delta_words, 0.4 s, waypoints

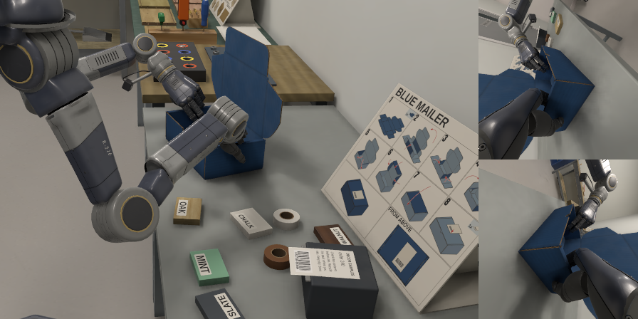R 40 605 1197, 48 82 31, -46 -7 88, 5, tips 14 40 123, 23 60 125, 6 61 124, -10 43 56, -22 42 51. L -78 606 1423, 54 82 21, -45 6 89, 5, tips 15 -48 123, 23 -68 125, 6 -68 125, -10 -44 56, -22 -42 51. Base. Camera 649, 3 45 89, 100 -7 0

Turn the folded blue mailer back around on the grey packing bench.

R down 1 away 1 tipaway 0 close 5t502510496i500497499m500495498r500500500l500500500 L right 1 down 1 close 5t501486494i500505498m500507497r500500500l501501501 B511608385
